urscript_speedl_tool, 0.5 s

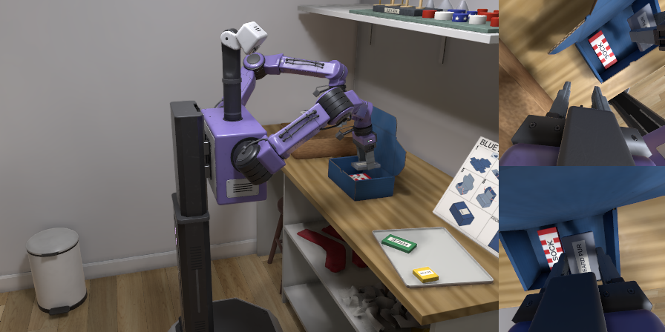R 433 663 1709, 18 98 5, 25 0 -97, 54. L 368 568 1916, 13 98 -15, -50 -6 -86, 42. Base. Camera 778, 0 37 93, 100 1 0

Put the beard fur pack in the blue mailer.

speedl(in_tool([-0.018, 0.001, 0.140, 0.00, 0.00, 0.00]), a=5) # right
rq_move(116) # right
speedl(in_tool([0.000, 0.000, 0.000, 0.00, 0.00, 0.00]), a=5) # left
rq_move(141) # left
set_base([0.000, 0.000, 0.000])
